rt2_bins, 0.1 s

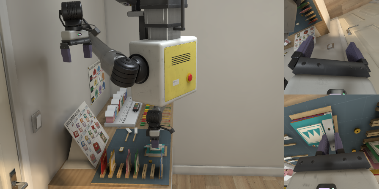R 182 -150 78, -1 0 -100, -54 84 0, 19. L 140 391 671, -3 -1 -100, -1 100 -1, 94. Base. Camera -829 1178 855, 61 -74 -27, -78 -63 -3

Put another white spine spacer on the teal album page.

0 128 128 124 128 128 128 255 128 128 128 128 128 128 0 128 128 128
